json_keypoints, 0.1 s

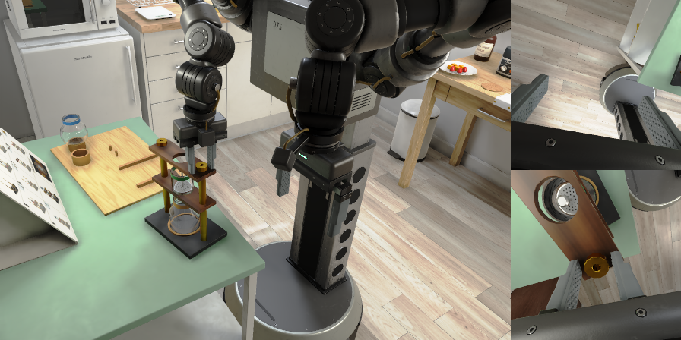R 456 73 252, 0 -1 -100, -99 17 0, 37. L 473 430 380, 0 0 -100, 0 -100 0, 110. Base. Camera 881 794 820, -52 -64 -57, -79 61 5
{"right": {"points": [455.7, 73.9, 372.2, 483.7, 68.0, 252.2, 427.4, 77.7, 252.3]}, "left": {"points": [472.8, 430.3, 499.5, 472.7, 365.3, 379.5, 472.8, 495.3, 379.5]}, "base": [0.0, 0.0, 0.000]}

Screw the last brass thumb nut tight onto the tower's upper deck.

{"right": {"points": [455.3, 73.5, 372.4, 481.8, 83.0, 252.3, 428.4, 62.8, 252.5]}, "left": {"points": [472.4, 430.7, 499.5, 472.3, 365.6, 379.5, 472.4, 495.6, 379.5]}}
